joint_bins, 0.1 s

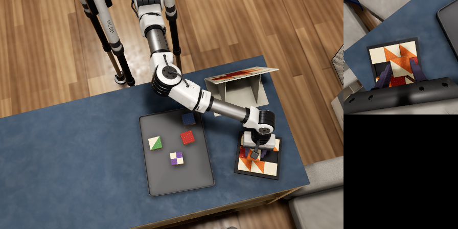R joints 29 97 -110 72 -92 72 87, 901 10 74, 19 -17 -97, -68 -73 0, 49. Torso joints 669. Base. Camera 1032 -360 1433, -32 14 -94, 58 81 -7

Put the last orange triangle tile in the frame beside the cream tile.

117 124 128 112 129 129 126 87 128 128 128 128
